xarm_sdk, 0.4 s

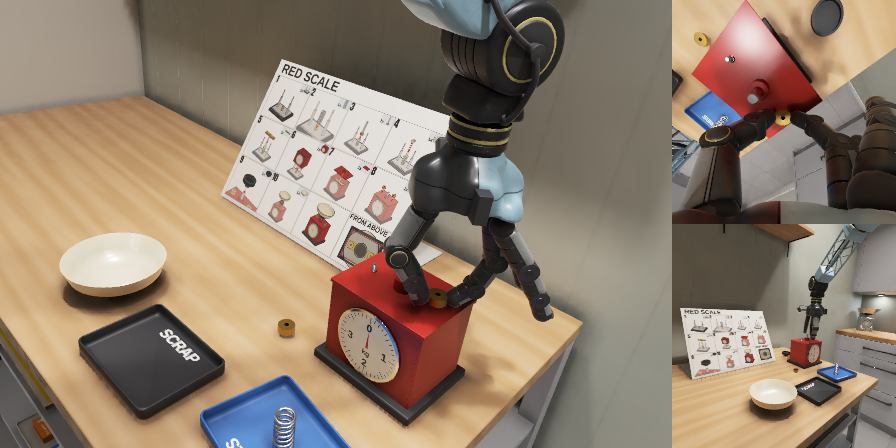R 602 -516 158, 0 0 -100, 37 -93 -1, 18, tips 0 -23 175, 30 110 168, 0 18 177, -30 110 169. Camera 72 -541 514, 84 25 -49, 34 -94 9
arm.set_servo_cartesian([601.6, -516.2, 157.9, -179.7, 0.1, 21.6])
arm.set_gripper_position(100)
arm.move_thumb(0.0, -23.3, 175.4)
arm.move_index(30.3, 110.2, 168.3)
arm.move_middle(0.0, 17.9, 177.5)
arm.move_ring(-30.3, 110.0, 168.6)

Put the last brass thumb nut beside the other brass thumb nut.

arm.set_servo_cartesian([601.7, -515.4, 160.9, -179.6, -0.5, 61.7])
arm.set_gripper_position(15)
arm.move_thumb(0.0, -9.7, 170.4)
arm.move_index(30.3, 99.1, 175.1)
arm.move_middle(0.0, -1.1, 169.8)
arm.move_ring(-30.3, 99.1, 174.1)
